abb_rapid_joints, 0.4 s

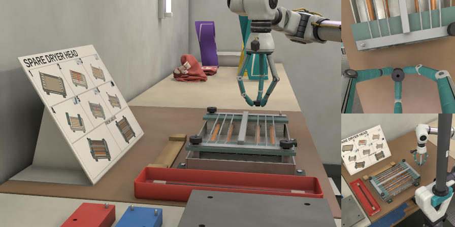R joints 100 58 -77 120 -82 102 -80, 421 -191 73, 1 1 -100, 80 -61 0, 21, tips 0 -17 198, 15 9 199, -14 9 199. Torso joints 252. Camera 368 1149 325, 22 -95 -21, -97 -23 0
MoveAbsJ [99.8,57.9,-76.8,119.6,-81.6,102.3,-80.0], vmax, fine, tool0;
g_MoveTo 21.4;
Set_thumb [0.0,-17.1,198.3];
Set_index [15.1,8.9,198.9];
Set_middle [-14.3,8.5,199.1];
Set_torso [252.1];

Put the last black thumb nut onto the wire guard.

MoveAbsJ [100.1,52.2,-74.1,122.8,-78.2,104.1,-128.5], vmax, fine, tool0;
g_MoveTo 6.9;
Set_thumb [0.0,-5.2,194.4];
Set_index [-2.6,-0.4,192.0];
Set_middle [2.9,-2.2,192.1];
